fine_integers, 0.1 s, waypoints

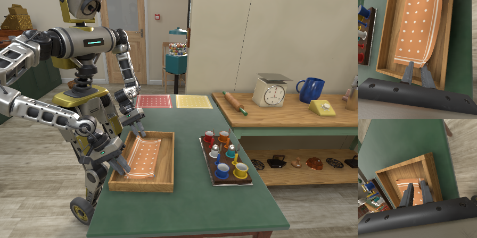R 503 -288 39, 50 20 -84, -78 -32 -54, 20. L 410 -65 36, 61 -17 -77, -78 -32 -54, 20. Base. Camera 911 -690 543, -39 80 -46, 89 46 4
50348,-28793,3907,-21871,14727,-4335,1982,40991,-6506,3564,-21882,16577,-9106,2020,0,0,0

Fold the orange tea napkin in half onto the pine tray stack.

50626,-29099,3968,-21844,14729,-4380,1976,41126,-6432,3773,-21813,16578,-9111,2013,-76,0,3
